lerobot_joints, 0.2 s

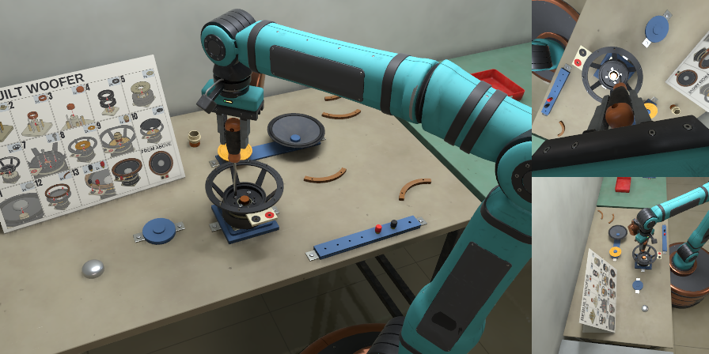R joints -39 -13 108 0 86 71, 419 286 220, -1 -1 -100, 54 84 -2, 33. Camera -450 467 901, 72 -21 -66, -25 -97 3
{"j1.pos": -38.7, "j2.pos": -13.0, "j3.pos": 108.2, "j4.pos": -0.3, "j5.pos": 85.6, "j6.pos": 71.3, "grip.pos": 30}

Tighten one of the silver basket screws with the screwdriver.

{"j1.pos": -38.9, "j2.pos": -13.2, "j3.pos": 108.3, "j4.pos": -0.5, "j5.pos": 85.1, "j6.pos": 39.5, "grip.pos": 21}
